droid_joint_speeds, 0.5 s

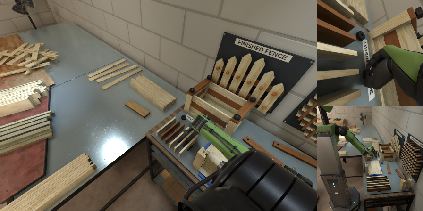R joints -6 40 81 -55 36, 394 -547 877, -20 -34 -92, 85 -53 0, 25, tips 15 25 124, 24 65 125, 6 65 125, -10 42 56. Torso joints 867. Base. Head -35 47. Camera 115 -46 1622, 56 -39 -73, -58 -82 0

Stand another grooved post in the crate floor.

[0.02, -0.02, -0.04, 0.01, -0.02, 0.69, -0.001, -0.022, 0.003, 0.001, 0.013, 0.002, 0.000, 0.014, 0.003, 0.000, -0.002, 0.000, 0.000, 0.000, 0.000, 0.000, 0.00, 0.00]
